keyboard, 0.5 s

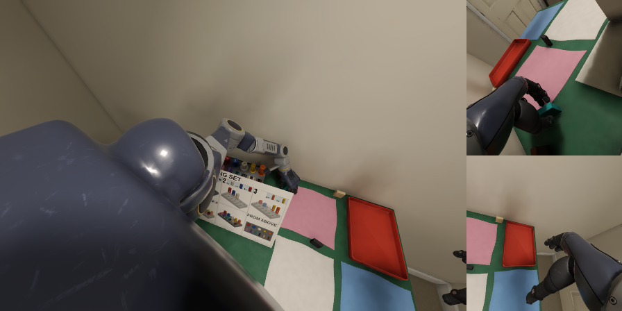R 483 426 0, 0 100 0, 79 0 62, 96, tips 15 -12 123, 21 106 124, 4 106 125, -13 107 122, -28 104 102. L 274 762 363, 2 100 1, -64 0 76, 26, tips 15 -26 124, 23 -68 126, 6 -67 126, -10 -41 66, -22 -39 60. Base. Head 52 52. Camera 802, 0 79 61, 100 0 0

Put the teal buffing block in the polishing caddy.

L> f1 x12 thumb 0 -6 0 index -1 5 0 middle 0 7 -1
